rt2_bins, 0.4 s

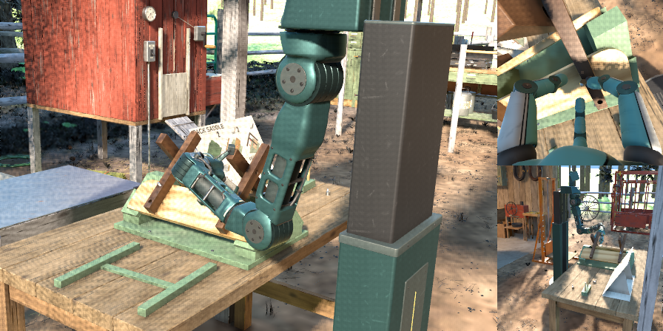R 462 -231 159, 2 -71 -71, -58 57 -58, 40, tips 0 -31 152, 19 11 149, -27 16 152. Base. Camera -493 1002 641, 56 -79 -25, -81 -59 4

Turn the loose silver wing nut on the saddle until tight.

0 141 143 120 128 128 128 170 128 128 128 131 130 128 128 128 128 128 128 128
